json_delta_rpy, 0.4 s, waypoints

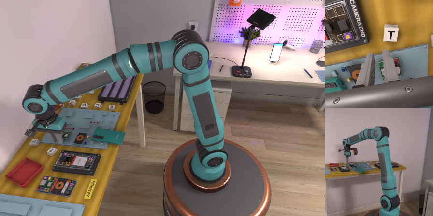R 679 319 56, 0 0 -100, 98 18 0, 15. Camera 63 769 809, 24 -70 -67, -95 -32 0

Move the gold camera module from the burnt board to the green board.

{"arm": {"position": {"x": -82.5, "y": 73.5, "z": -4.2}, "rotation": {"roll": 0.3, "pitch": 0.1, "yaw": 0.5}}}
